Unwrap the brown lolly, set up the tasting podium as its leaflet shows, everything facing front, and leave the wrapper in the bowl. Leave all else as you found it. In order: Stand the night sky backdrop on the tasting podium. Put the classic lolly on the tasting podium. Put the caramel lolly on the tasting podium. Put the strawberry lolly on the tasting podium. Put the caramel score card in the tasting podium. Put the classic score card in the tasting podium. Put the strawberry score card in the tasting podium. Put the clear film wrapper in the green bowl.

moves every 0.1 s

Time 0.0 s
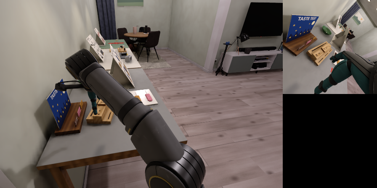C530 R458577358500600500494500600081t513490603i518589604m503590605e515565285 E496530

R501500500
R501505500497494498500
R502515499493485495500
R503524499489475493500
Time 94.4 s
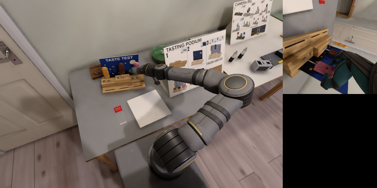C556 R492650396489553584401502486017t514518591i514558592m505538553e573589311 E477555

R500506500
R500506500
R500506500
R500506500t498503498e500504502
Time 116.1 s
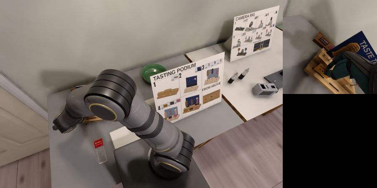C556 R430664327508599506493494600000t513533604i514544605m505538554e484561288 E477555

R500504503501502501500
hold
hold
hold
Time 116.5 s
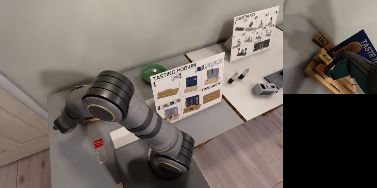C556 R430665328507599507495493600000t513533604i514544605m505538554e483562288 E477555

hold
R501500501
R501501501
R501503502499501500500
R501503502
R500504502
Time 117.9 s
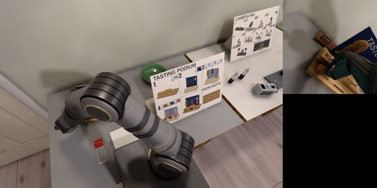C556 R429669329506600506496494600000t513534604i514544605m505538554e481564289 E477555

R504504501499500507500
R504504501499500507500
R504504501499500507500
R503503501499500506500
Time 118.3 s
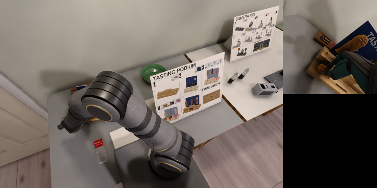C556 R430670329498600505497495600000t512534604i514544605m505538554e482563289 E477555

Rt502504499i501494498
hold
R501501501
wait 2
R501501500t501502499i500497499
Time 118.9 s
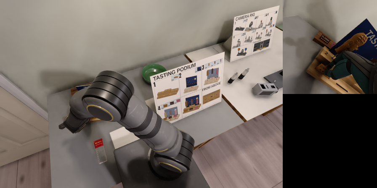C556 R430670329496600505497495600000t513533604i514544605m505538554e482563289 E477555

Rt499500500i500501500
R501501499t500499500
R501499499t500498500i500502500
R501495498t500498500i500502500
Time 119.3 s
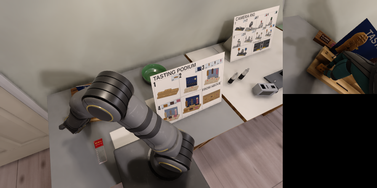C556 R431670328496600505497495600000t512532604i514545605m505538554e482563289 E477555

R501489498t500497500i499503500
R501482497t500496500i499505500m500500501
R502474495i499505500m500499504
R503466490m500500504
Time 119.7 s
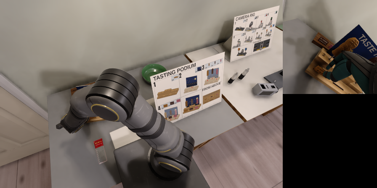C556 R431664327496600505497495600003t512528604i513550605m505537556e486560287 E477555

R502460487499501500500t500497500i499504500m500499505
R495458490499506498500t500496500i499504500m500500504
R486458496498510496500i500503500m500499503
R476451505496510495500m500500502
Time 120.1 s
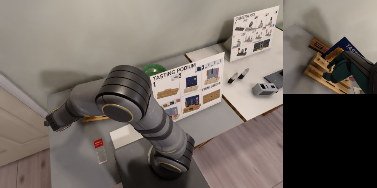C556 R428650324498600504504496600008t512524604i513554605m505537561e492555285 E477555

R470442511494506495500
R468434517492502495500m500500501
R467435520491499496500
R469451528491497496500
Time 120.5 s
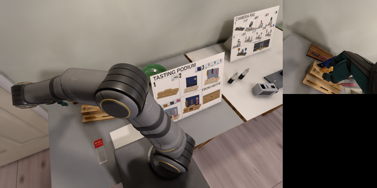C556 R417628329504600495507505600009t512524604i513554605m505537562e490556287 E477555

R471473537490494496500
R477504549489491497500
R482529556486488499500
R489548558484485503500
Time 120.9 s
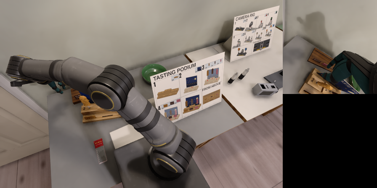C556 R410630344509598481497520598009t512524604i513554605m505536562e482566297 E477555

R494558556482483506500
R498562550483483507500
R499562543485485505500
R499557530489490502500
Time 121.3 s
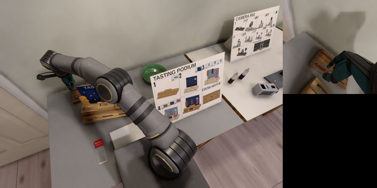C556 R408650360509592463477538590009t512524604i513554605m505536562e479583312 E477555

R500550519494495499500
R500537508497498499500
R500525504
R500513501
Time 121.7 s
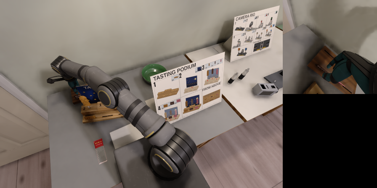C556 R408662363512591459475542587009t512524604i513554605m505536562e476597316 E477555

hold
hold
hold
R501506500t501501500i500498500
R502512500t501502500
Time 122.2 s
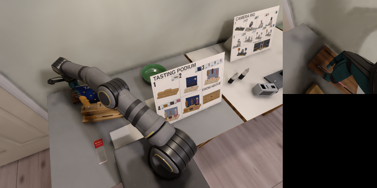C556 R408664363511591460475542587009t512524604i513554605m505536562e476598316 E477555

R502516500t501506499i501494498m500500498
R502513501t500499500i499500500m500500501
R501510501t500502499i500497499m500500499
R501507500t499499501i499502501m500500501
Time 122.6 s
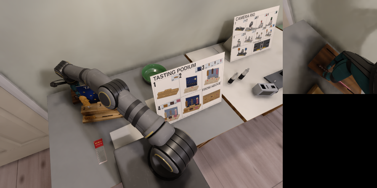C556 R409669363512591459475542587005t513526604i513551605m505536562e476600316 E477555

Rt500501500i500499500
R501501500t500504499i500497499m500500498
Rt500500501i500501501m500500501
Rt500500501i500500501
Rt500501501i500498501
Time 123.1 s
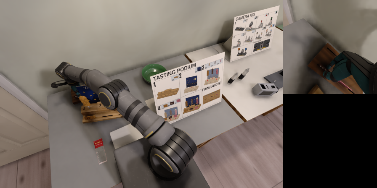C556 R409670363512591460475542587004t513527604i513551605m506536562e476600316 E477555

Rt500504500i501495500
Rt500505500i501494500
Rt500505500i501494500
Rt500504500i501495499
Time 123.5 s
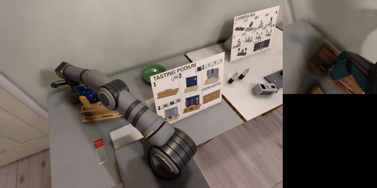C556 R409670363512591460475542587000t513531605i514546606m506536563e476600316 E477555

Rt500501499i500497499
Rt500505498i500494498m500500499
R501499500t501507497i501493497m500500497
R500495501i501492497
